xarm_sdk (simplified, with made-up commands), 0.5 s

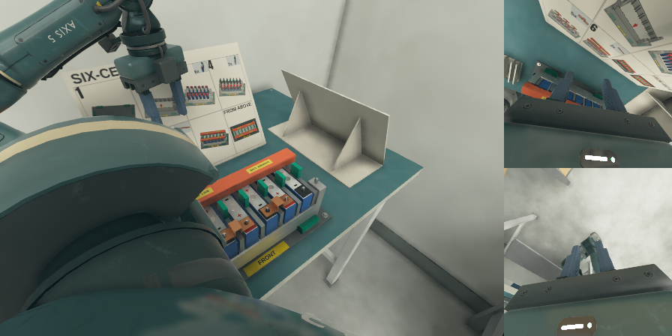R 350 -299 108, 0 0 -100, -50 -87 0, 29. L 178 507 195, 4 -4 -100, 93 36 3, 53. Base. Head 55 42. Camera 77 68 425, 43 61 -67, 82 -57 0
right.set_servo_cartesian([350.2, -299.3, 107.9, -180.0, 0.0, -29.7])
right.set_gripper_position(228)
left.set_servo_cartesian([177.9, 507.3, 194.6, 178.5, 2.8, 110.9])
left.set_gripper_position(413)
base.move(0.0, 0.0, 0.0)
head.move(54.9, 42.2)

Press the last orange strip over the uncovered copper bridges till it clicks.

right.set_servo_cartesian([350.1, -299.4, 108.0, -179.9, 0.0, -29.7])
left.set_servo_cartesian([150.4, 545.8, 307.4, 176.4, 6.5, 120.0])
head.move(54.8, 42.2)
